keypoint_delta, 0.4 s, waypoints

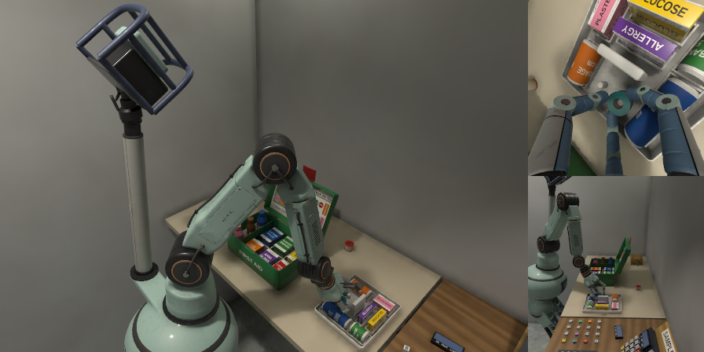R 240 928 758, 44 86 27, -62 50 -60, 31, tips 0 -21 145, 24 11 146, -22 6 145. Base. Camera 962, -1 51 86, 100 1 0

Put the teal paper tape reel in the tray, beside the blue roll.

R501504500491508492509493510t500500500i492499498m506503499 B500500500
